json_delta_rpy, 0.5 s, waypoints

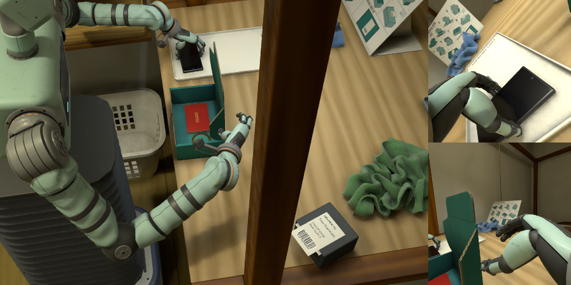R 491 -56 973, -10 84 -53, 87 33 36, 48, tips 13 9 105, 18 70 105, 4 70 105. L 436 396 816, 0 0 -100, -100 -4 0, 64, tips 13 0 105, 18 -76 105, 3 -77 105. Base. Camera 309 -953 2082, 9 60 -79, 99 -17 -1

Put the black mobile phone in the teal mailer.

{"right": {"position": {"x": 0.1, "y": 0.1, "z": 0.0}, "grip": 0.60, "thumb": {"thumb_x": -0.2, "thumb_y": 0.1, "thumb_z": 0.0}, "index": {"index_x": 0.0, "index_y": 0.5, "index_z": -0.8}, "middle": {"middle_x": 0.0, "middle_y": 0.2, "middle_z": 0.0}}, "left": {"position": {"x": -6.9, "y": -27.4, "z": 64.7}, "rotation": {"roll": 0.0, "pitch": 0.0, "yaw": -0.2}, "grip": 0.61, "thumb": {"thumb_x": 1.8, "thumb_y": -29.0, "thumb_z": -2.0}, "index": {"index_x": -0.7, "index_y": 20.4, "index_z": -1.2}, "middle": {"middle_x": 0.5, "middle_y": 9.9, "middle_z": -0.9}}, "base": {"forward": -0.1, "left": 0.0, "turn_left": 0.0}}
